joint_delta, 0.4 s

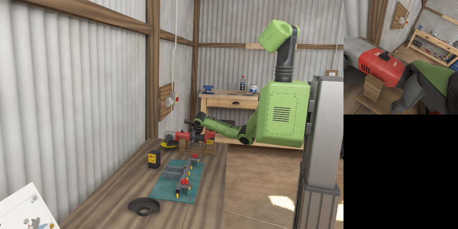R joints 21 35 84 -86 74, 543 -492 856, 17 2 -99, 21 -98 2, 70, tips 15 4 124, 21 89 125, 4 89 125, -12 90 122. Torso joints 697. Base. Camera 70 1144 1405, 35 -91 -21, -93 -36 2

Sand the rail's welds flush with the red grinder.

R501496491504499501t501500500i500500500m500500500r500500500 B500500500
